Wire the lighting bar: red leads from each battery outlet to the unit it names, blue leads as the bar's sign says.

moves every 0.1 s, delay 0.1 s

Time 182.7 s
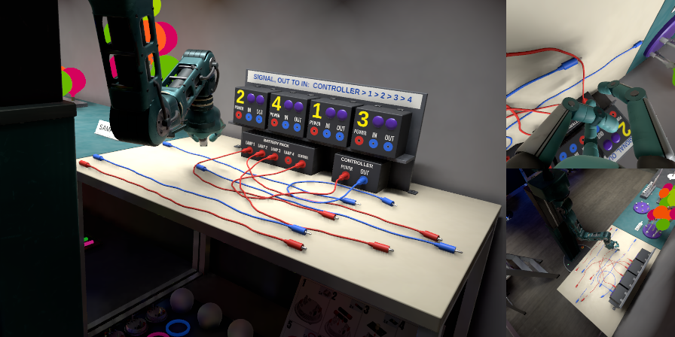C518 R467575532497567574485427566033t500530607i519511652m481511652e450544441

R461500492501481497500
R463499493500481498500
R463500494500482498500
R463500494500482498500
R463499494500481497500
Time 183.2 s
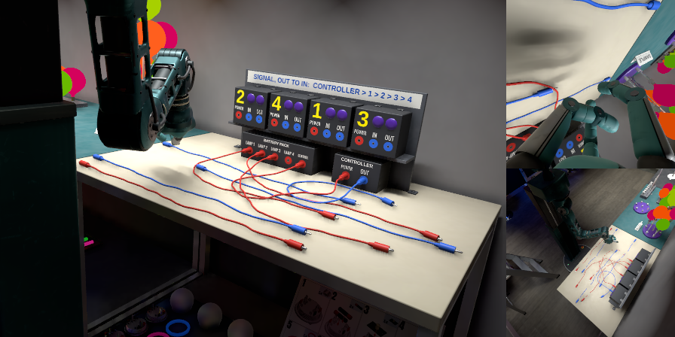C518 R446575529476567570460428556033t500530607i519511652m481511652e447545437

R463499494499481497500
R463500494499481498500
R463500495499481498500
R463499495499481498500
R462499495499481498500
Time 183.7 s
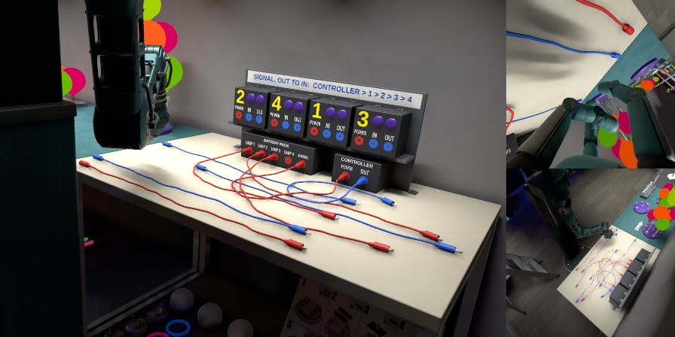C518 R426575526457570557439431539033t500530607i519511652m481511652e444545439

R463500495498481498500
R464503495497482498500
R464509495495485498500
R465516495492489498500
R471519496490494498500
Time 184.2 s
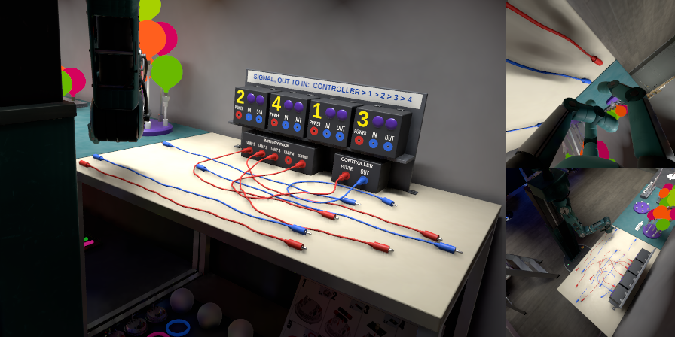C518 R406578523446576537427436525033t500530607i519511652m481511652e440543446

R478519497488499498500
R486516498490501498500
R492511499493500498500
R496506499496500499500
R499501499
